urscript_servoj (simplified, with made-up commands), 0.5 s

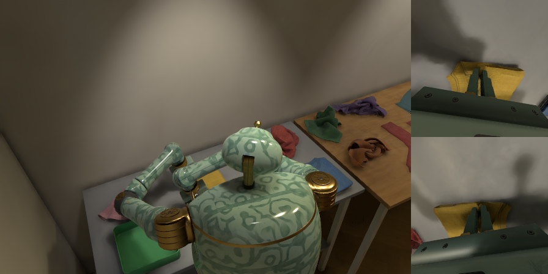R joints 96 -16 -102 79 126 -120 130, 390 94 42, 4 -31 -95, -13 94 -31, 8. L joints 73 33 -65 94 104 -100 -87, 544 112 44, 5 -30 -95, 13 -95 30, 7. Torso joints 239. Base. Camera -472 246 1152, 75 -16 -64, -26 -96 -6
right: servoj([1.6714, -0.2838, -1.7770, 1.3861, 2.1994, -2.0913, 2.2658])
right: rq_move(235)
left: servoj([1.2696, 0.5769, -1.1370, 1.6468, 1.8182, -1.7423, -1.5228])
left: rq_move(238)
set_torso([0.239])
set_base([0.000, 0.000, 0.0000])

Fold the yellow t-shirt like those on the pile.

right: servoj([1.6611, -0.2671, -1.7628, 1.4062, 2.1705, -2.0719, 2.2596])
right: rq_move(236)
left: servoj([1.3383, 0.5849, -1.2294, 1.6333, 1.8433, -1.6991, -1.5233])
left: rq_move(242)
set_base([0.000, 0.000, -0.0002])
